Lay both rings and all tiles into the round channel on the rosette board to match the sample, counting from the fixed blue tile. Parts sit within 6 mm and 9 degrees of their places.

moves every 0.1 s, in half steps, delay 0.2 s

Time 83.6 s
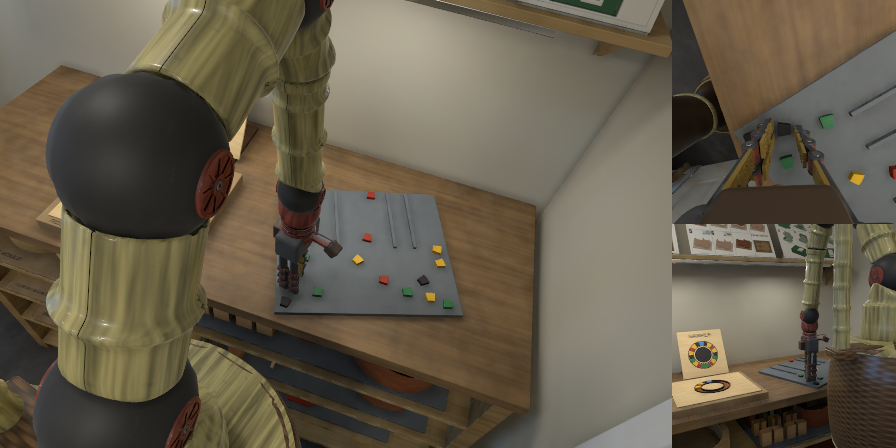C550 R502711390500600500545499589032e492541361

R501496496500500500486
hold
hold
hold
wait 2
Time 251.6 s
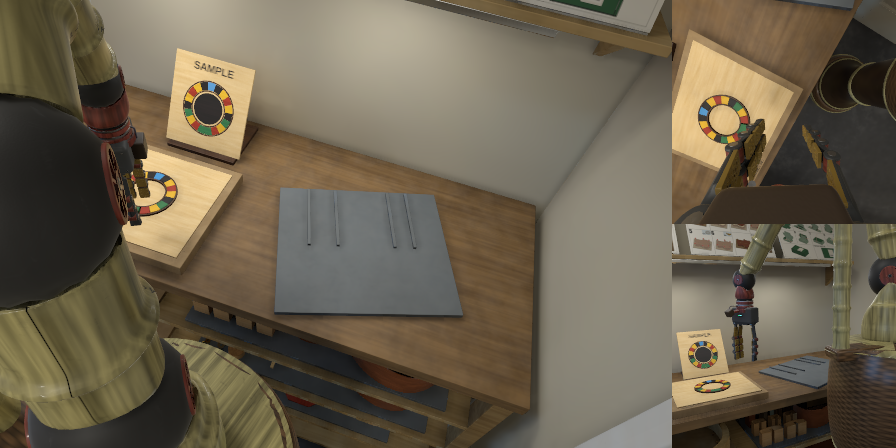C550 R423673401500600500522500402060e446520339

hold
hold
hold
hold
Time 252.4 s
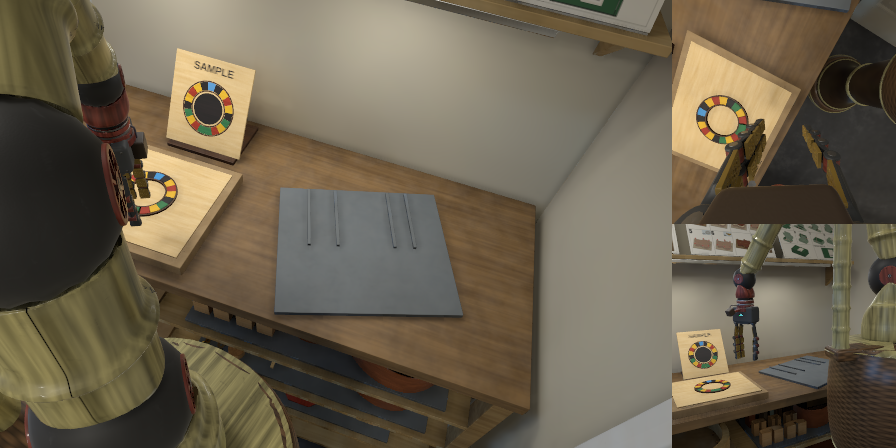C550 R423672401501600500522500402060e446520339

hold
hold
hold
hold
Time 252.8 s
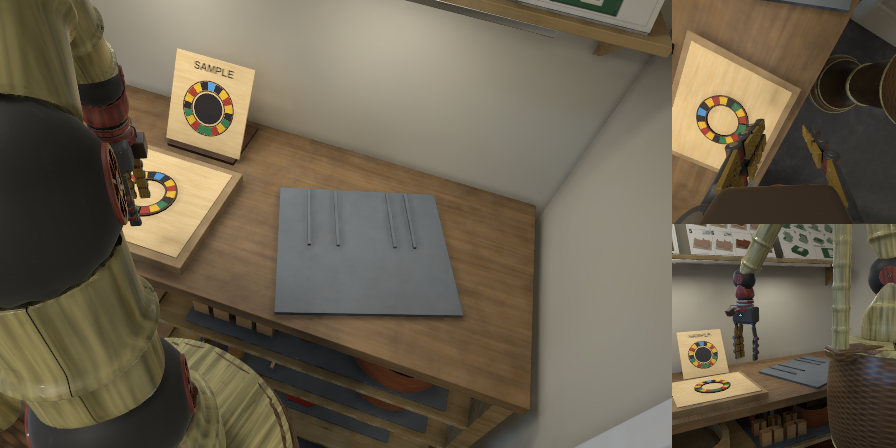C550 R423672401501600500522500402060e446520339

done
